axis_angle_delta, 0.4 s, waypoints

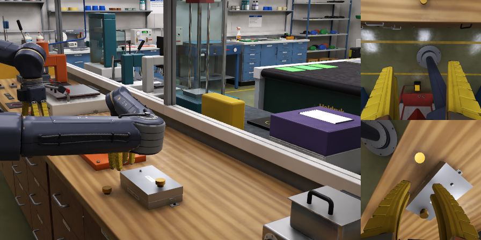R 625 -301 124, 1 0 -100, 100 -9 1, 51. L 438 -89 278, 0 0 -100, -48 -88 0, 110. Camera -611 -1056 682, 89 38 -26, 39 -92 1

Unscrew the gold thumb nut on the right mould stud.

right position: 0.7 -9.5 0.1; rotation: 0.00 0.01 -1.00 44.6; gripper: 5.0
left position: 0.0 0.0 0.0; rotation: 0.93 0.32 0.20 0.1; gripper: 11.0
